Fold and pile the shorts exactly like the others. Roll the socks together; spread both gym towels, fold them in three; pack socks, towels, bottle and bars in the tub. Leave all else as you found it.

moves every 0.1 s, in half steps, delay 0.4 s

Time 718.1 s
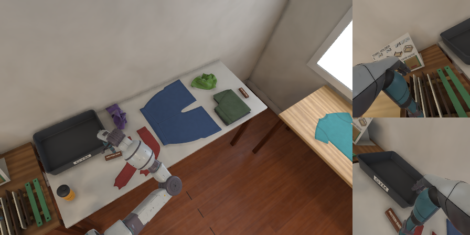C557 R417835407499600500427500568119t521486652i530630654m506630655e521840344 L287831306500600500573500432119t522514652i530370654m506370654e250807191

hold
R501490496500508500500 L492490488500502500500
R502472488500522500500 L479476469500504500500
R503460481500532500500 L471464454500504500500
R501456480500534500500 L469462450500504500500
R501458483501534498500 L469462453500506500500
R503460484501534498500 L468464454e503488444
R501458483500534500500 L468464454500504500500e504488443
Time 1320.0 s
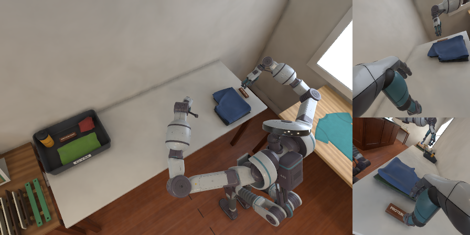C557 R691859573494600496413493451057t522519653i530597655m505597654e798827522 L548820472504599513473514405094t521499654i530385655m506385655e531801332

R501526498
R500512500
hold
hold
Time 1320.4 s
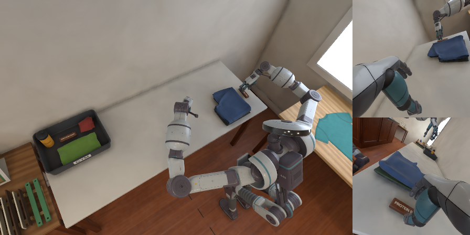C557 R691871573494600496412493453057t522519653i530597655m505597654e800829520 L548820472504599513473514405094t521499654i530385655m506385655e531801332

hold
R500512500
R502524501
R502526501
R500518500
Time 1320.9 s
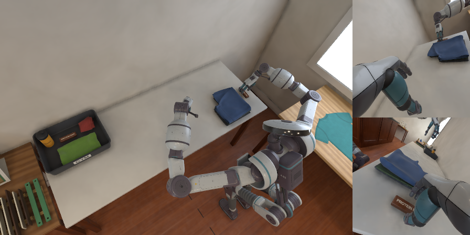C557 R691874573494600496412493453057t522519653i530597655m505597654e800830520 L548820472504599513473514405094t521499654i530385655m506385655e531800332

R500510500
R500508500
hold
hold
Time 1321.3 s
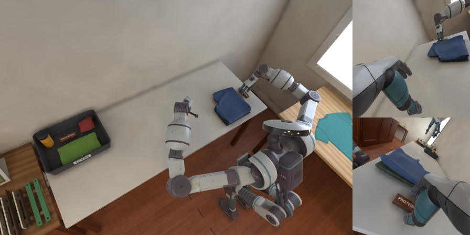C557 R691878573494600496412493453057t522519653i530597655m505597654e800831520 L548820472504599513473514405094t521499654i530385655m506385655e531800332

hold
Rt500504500i500496500m500497500
Rt500507500i500493500m500493500
Rt500511500i500490500m500490500
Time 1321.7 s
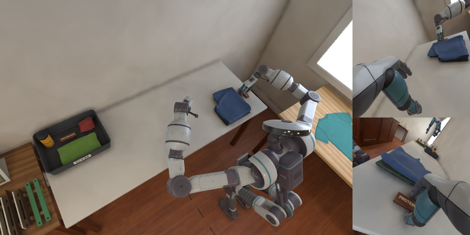C557 R691880573494600496412493453058t522519653i530597655m505597654e800832520 L548820472504599513473514405094t521499654i530385655m506385655e531800332

Rt500511500i500489500m500489500
Rt500509500i500494500m500495500
Rt500503500i500495500m500495500
Rt500502499i500496499m500499500
Rt501511497i500490497m500496498
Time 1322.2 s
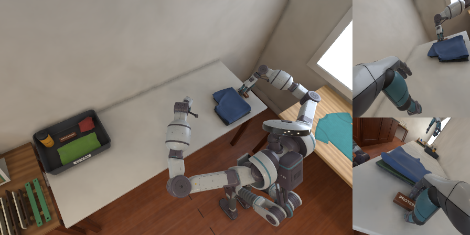C557 R691880573494600497412493453041t522527653i530588655m505588654e800832520 L548820472504599513473514405094t521499654i530385655m506385655e531800332

Rt502519495i500487496m501494498
hold
Ri500488497
hold
hold
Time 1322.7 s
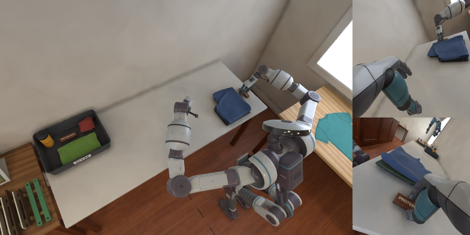C557 R691880573494600496412493453032t522531653i530582654m505583654e800832520 L548820472504599513473514405094t521499654i530385655m506385655e531800332

Rt501517496
Rt501516496i499489497
hold
Rt502515497
Ri500490498
hold
Rm500496499
Rt501514497
Rt501513498i499491498
Rt501512498
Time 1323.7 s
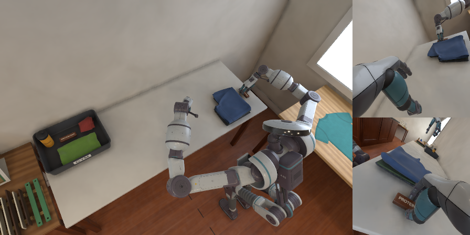C557 R691880573494600496412493453031t522531653i530582654m506583654e800832520 L548820472504599513473514405094t521499654i530385655m506385655e531800332

Rt501511498i499492498m500496499
Rt501510498i500493498m500497499
Rt501509498
Ri500494498
R500494500t501508498
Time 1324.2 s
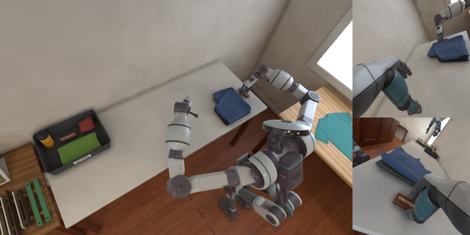C557 R691880573494600496412493453031t522531653i530583655m506583654e800832520 L548820472504599513473514405094t521499654i530385655m506385655e531800332

R500480500t501510498
R500462500t501511497i500493498
R500444500t502513497i500492498
R497430500500502500500t502514497m500496499
R494422498500506500500t502515497i499490498e500476503
R481420497500512500500e499472504
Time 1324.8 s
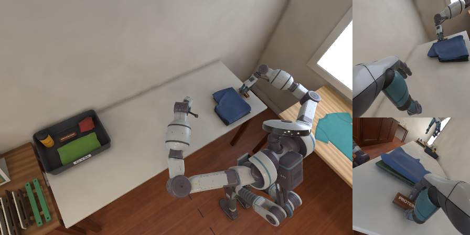C557 R691878573494600496412493453032t522531653i530582654m506583654e800831520 L548820472504599513473514405094t521499654i530385655m506385655e531800332

R464418496500518500500
R445422490500522500500t501513497
R431428488500522500500i500491497
R428446486500522500500t501512498i500491498
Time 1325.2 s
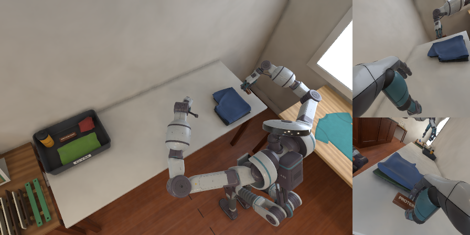C557 R690864573493600497411493455031t522531653i530583654m506583654e800828520 L548820472504599513473514405094t521499654i530385655m506385655e531800332

R428466486500524500500t501511498i500492498
R431482486502528501500t501512497
R431488483502528501500t501511497m500497499e480490512
R432492481500528503500e480486512
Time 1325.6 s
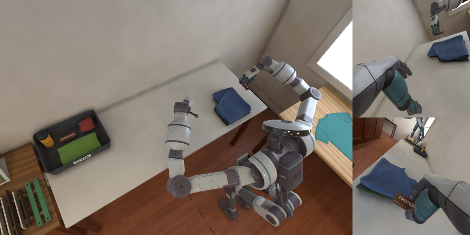C557 R680848571494600498405493468031t522531653i529583655m506583654e795824523 L548820472504599513473514405094t521499654i530385655m506385655e531801333

R429492481500530503500e477494512
R426496479502530501500t501513497e469496515
R425494480502530501500t501514497i500491498m500496499e460492519
R422496478502530501500e453492521
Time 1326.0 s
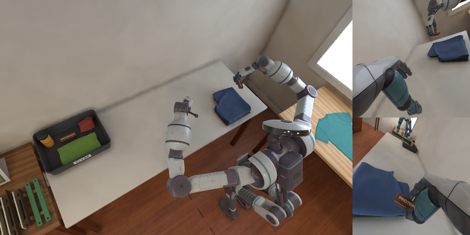C557 R665843568494600499401494487031t522531653i530583655m506583654e789822527 L548820472504599513473514405094t521499654i530385655m506385655e531801333

R420496476502530501500e451492521
R419494475502528501500m500496498e445490521
R419498475502528501500e436490522
R414496474502530501500e428490523
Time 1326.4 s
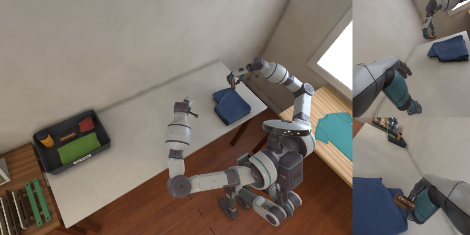C557 R649841564494600500401494509031t522531653i530583655m506583654e782820531 L548820472504599513473514405094t521499654i530385655m506385655e531800333

R413498473502530501500e418490522
R410498470503530500500e415488519
R408500469503530500500e406486517
R407500468502530501500e399484514
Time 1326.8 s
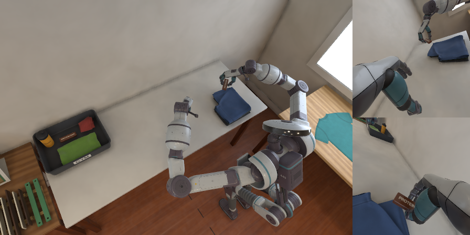C557 R632840559493600501405493530031t522531653i530583655m506583654e770818535 L548820472504599513473514405094t521499654i530385655m506385655e531800333

R404502468502530501500
R407500470503528500500
R414502471501524498500
R431500476501520498500e420486498
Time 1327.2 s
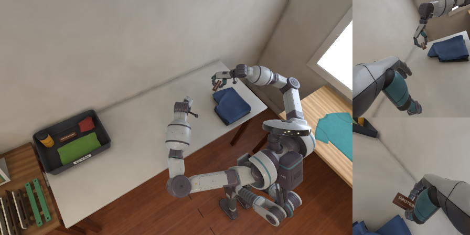C557 R616839553494600503413493548031t522531653i530583655m506583654e751816539 L548820472504599513473514405094t521499654i530385655m506385655e531800333

R450502481503514500500e440486496
R469500490502508501500
R487500494
hold
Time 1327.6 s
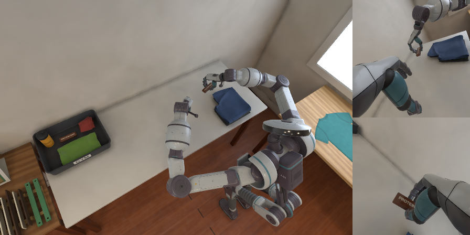C557 R594839546495600504426494567031t522531653i530583655m506583654e729813540 L548820472504599513473514405094t521499654i530385655m506385655e531800332

hold
hold
hold
B500501500
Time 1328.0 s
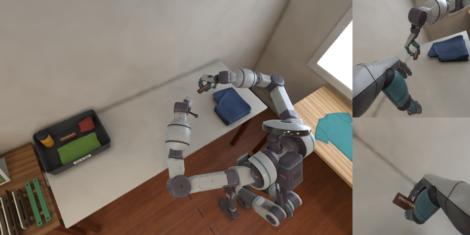C557 R586839543495600505431493572031t522531653i530583655m506583654e720811540 L548820472504599513473514405094t521499654i530385655m506385655e531801333

B500503500
B501505500
B501506500
B501507500
B501509500
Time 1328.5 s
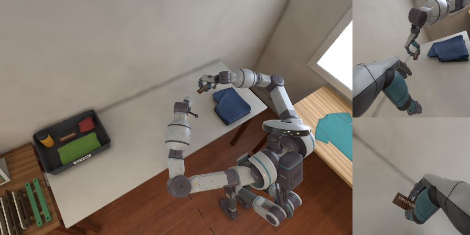C557 R586839543495600505431493572031t522531653i530583655m506583654e720812540 L548820472504599513474514405094t521499654i530385655m506385655e531801332

B501511500
B501512500
B501513500
B501515500
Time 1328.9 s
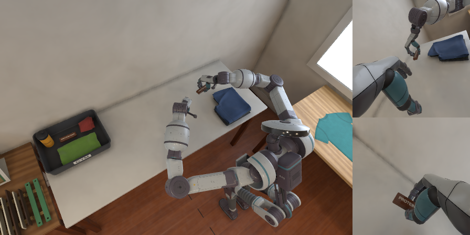C557 R584839542495600505431493572031t522531653i530583655m506583654e718812539 L545820471504599513474514405094t521499654i530385655m506385655e528801331

R500500500500502500500 B501516500
B502517500
B502519501
R499500502 B502520501
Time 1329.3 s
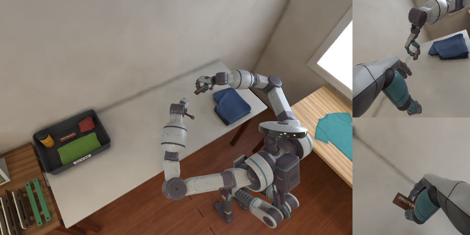C557 R580839540495600505431493572031t522531653i530583655m506583654e713812536 L541820468504599513474514405094t521499654i530385655m506385655e524801329

B502521500
B502523500
B503525500
B503525500
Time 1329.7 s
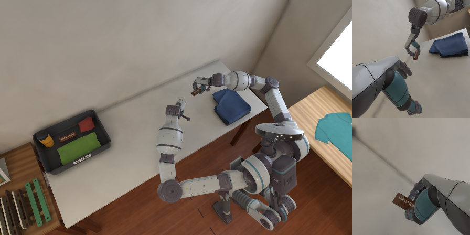C557 R573839536495600505431493572031t522531653i530583655m506583654e706812533 L535820465504599513474514405094t521499654i530385655m506385655e518801325

Rt500514497i500490498 B503526500
B502528500
B503529500
B503530500
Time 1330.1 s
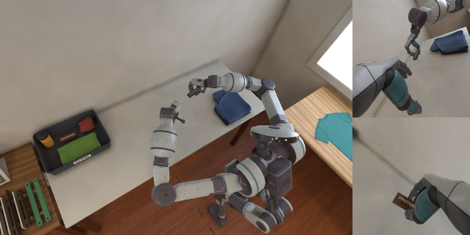C557 R565839531495600505431493572031t522531653i530583655m506583654e698812528 L526820460504599513474514405094t521499654i530385655m506385655e509801321

B503531501
Rt501513497i500492497m500496499 B503532501
B503533500
Rt501512498 B503534500
